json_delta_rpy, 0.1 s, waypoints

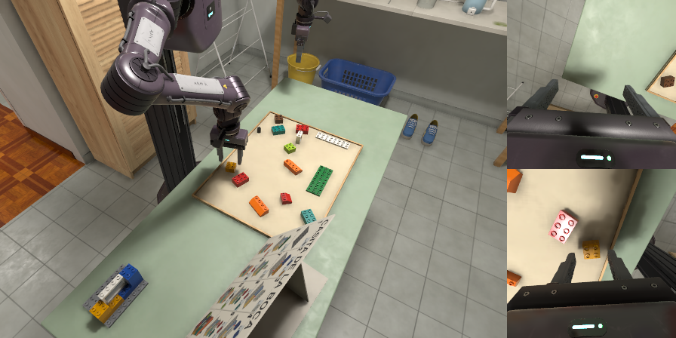R 252 -277 59, 0 0 -100, -100 -1 0, 54. L 403 280 177, 0 0 -100, 0 -100 0, 110. Base. Camera 478 -962 795, -14 66 -74, 97 22 1

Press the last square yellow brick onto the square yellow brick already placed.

{"right": {"position": {"x": 0.0, "y": 0.6, "z": -15.7}}, "left": {"position": {"x": 0.0, "y": -0.3, "z": 0.1}, "rotation": {"roll": 0.0, "pitch": -0.1, "yaw": 0.0}}, "base": {"forward": 0.1, "left": 0.4, "turn_left": 0.0}}
